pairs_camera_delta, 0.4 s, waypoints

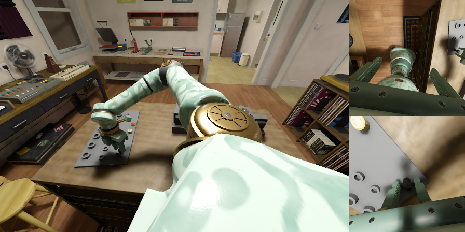R -259 155 604, 0 78 63, 91 26 -33, 33. L -346 122 126, 0 78 63, 31 -60 74, 110. Base. Head -72 39. Camera 550, 0 -78 -63

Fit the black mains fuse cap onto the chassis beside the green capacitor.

R: position x=+0 y=+0 z=+0 grip=-33 | L: position x=+0 y=+0 z=+0 | base forward=+0 left=+0 turn_left=+0.0
